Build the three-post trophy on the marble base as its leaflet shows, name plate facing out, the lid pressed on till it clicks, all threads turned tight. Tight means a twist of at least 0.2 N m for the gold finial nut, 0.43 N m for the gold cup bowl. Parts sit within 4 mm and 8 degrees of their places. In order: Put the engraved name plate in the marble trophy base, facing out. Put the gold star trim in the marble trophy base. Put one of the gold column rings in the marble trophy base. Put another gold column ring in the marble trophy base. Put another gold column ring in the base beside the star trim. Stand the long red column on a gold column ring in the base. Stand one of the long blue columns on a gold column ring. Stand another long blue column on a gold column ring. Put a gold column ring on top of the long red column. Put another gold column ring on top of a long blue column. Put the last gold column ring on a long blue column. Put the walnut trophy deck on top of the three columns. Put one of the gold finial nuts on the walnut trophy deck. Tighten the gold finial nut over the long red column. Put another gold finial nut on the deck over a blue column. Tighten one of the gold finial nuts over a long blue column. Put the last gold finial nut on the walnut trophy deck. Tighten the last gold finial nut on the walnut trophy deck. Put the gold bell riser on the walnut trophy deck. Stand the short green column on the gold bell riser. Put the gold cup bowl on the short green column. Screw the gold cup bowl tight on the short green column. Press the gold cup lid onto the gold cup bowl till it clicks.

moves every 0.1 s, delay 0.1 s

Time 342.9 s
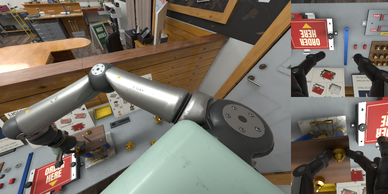C549 R406647286500600500401500484021t500479645i523578645m500517646r477578645e468550316 L331630242500600500406500466055t500537644i523398629m500464647r477397629e368538181

R501498500500557500500
R501498499500555500500e500512500
R501498499500534500500
R501498499500511500500
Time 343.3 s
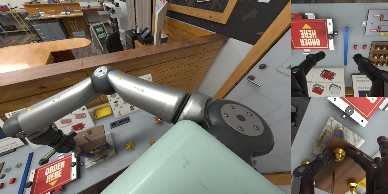C549 R406647287500600500415500552021t500479645i523578645m500517646r477578645e469554317 L331631242500600500406500466055t500537645i523398629m500464647r477397629e368538182

hold
hold
R501498499500495501500t500506498m500492497e498493498
R501498499500487501500t500499500m500499500e497486497
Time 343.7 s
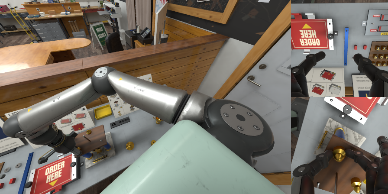C549 R406647287500600500415500553021t500479645i523578645m500518646r477578645e469554317 L331631242500600500406500466055t500537644i523398629m500464647r477397629e368538182

R501498499500469500500m500501500
R501499499500452500500
R502499500500445501500t500499500m500501500
R502499500500443501500
